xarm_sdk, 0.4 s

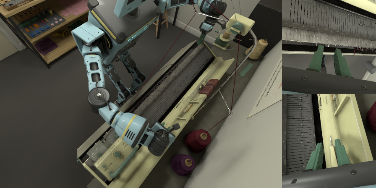R 618 -286 894, -14 64 -75, 99 2 -17, 26. L 460 303 984, 3 -34 -94, 0 -94 34, 25. Base. Camera 666 -564 1673, -31 38 -87, 76 65 1
right.set_servo_cartesian([618.2, -286.2, 893.5, -167.6, -39.5, 83.4])
right.set_gripper_position(204)
left.set_servo_cartesian([459.9, 302.8, 983.6, 160.2, -1.5, 0.6])
left.set_gripper_position(193)
base.move(0.0, 0.0, 0.0)

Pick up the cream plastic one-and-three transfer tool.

right.set_servo_cartesian([621.2, -289.3, 890.4, -166.7, -39.9, 81.5])
left.set_servo_cartesian([459.7, 302.7, 983.9, 160.2, -1.5, 0.6])
base.move(-0.1, -0.1, 0.0)
